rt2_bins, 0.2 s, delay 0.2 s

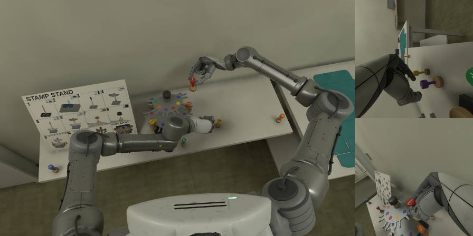R 658 -192 266, -36 74 -56, 91 41 -4, 8, tips 16 34 134, 16 69 135, 7 48 68, -12 47 60. L 544 -224 85, 64 -37 -67, 50 87 0, 18, tips 15 -27 134, 17 -75 135, 7 -47 80, -11 -43 71. Base. Camera 81 28 1144, 43 -11 -90, -25 -97 0

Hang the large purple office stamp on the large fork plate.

0 131 163 151 129 130 132 255 128 128 128 128 128 128 128 128 128 128 128 128 128 128 128 128 128 128 210 128 128 128 128 128 128 128 128 128 128 128 128 128 128 128
